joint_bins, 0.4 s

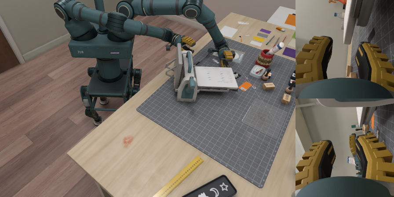R joints -55 103 49 74 9 -82 27, 227 546 128, 70 71 0, 0 0 -100, 32. L joints 69 55 -30 76 -69 -103 125, 297 744 81, 100 -1 0, 0 0 -100, 36. Torso joints 20. Camera 1232 349 769, -68 -3 -73, -5 100 0

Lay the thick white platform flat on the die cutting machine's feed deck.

128 124 130 132 131 126 125 88 133 116 131 136 119 127 130 99 128
